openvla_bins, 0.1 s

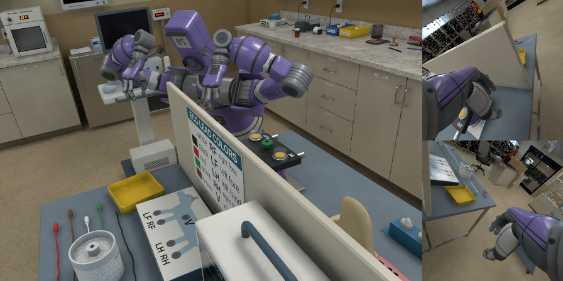R -298 -188 1381, 10 88 46, -57 43 -70, 44, tips 15 17 124, 23 77 125, 6 77 125, -10 40 66. L 5 -133 1215, 10 88 47, 41 -46 78, 45, tips 15 -17 125, 23 -77 125, 6 -77 125, -10 -40 66. Base. Camera 679, -10 -88 -47

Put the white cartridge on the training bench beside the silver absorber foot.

128 128 128 128 128 128 118 128 128 128 128 128 128 128 128 128 128 128 128 128 128 128 128 128 128 119 128 128 128 128 128 128 128 128 128 128 128 128 129 124 131
